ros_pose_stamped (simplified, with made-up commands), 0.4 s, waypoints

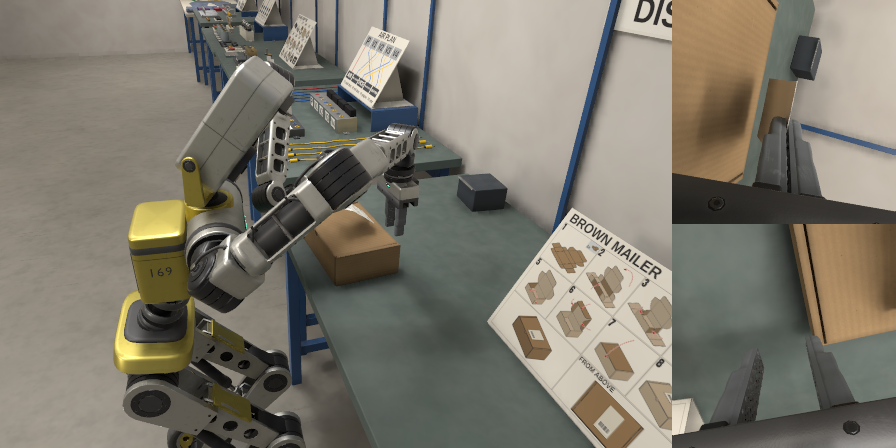R 447 -48 161, 0 0 -100, -14 99 0, 36. L 345 85 164, 84 40 -36, 37 5 93, 0. Base. Camera 81 -1001 724, 20 85 -48, 97 -23 1
right_pose: {position: {x: 0.4473, y: -0.0477, z: 0.1612}, orientation: {x: 0.069, y: -0.998, z: -0.001, w: 0.001}}
right_gripper: {position: 0.0364}
left_pose: {position: {x: 0.3446, y: 0.0848, z: 0.1641}, orientation: {x: 0.476, y: 0.672, z: 0.496, w: 0.276}}
left_gripper: {position: 0.0002}
base: {forward: 0.0000, left: 0.0000, turn_left: 0.000}

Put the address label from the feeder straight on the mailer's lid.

right_pose: {position: {x: 0.4471, y: -0.0477, z: 0.1613}, orientation: {x: 0.069, y: -0.998, z: -0.001, w: 0.000}}
left_pose: {position: {x: 0.3361, y: 0.0753, z: 0.1601}, orientation: {x: 0.477, y: 0.673, z: 0.494, w: 0.275}}
left_gripper: {position: 0.0000}
base: {forward: 0.0001, left: 0.0000, turn_left: -0.001}
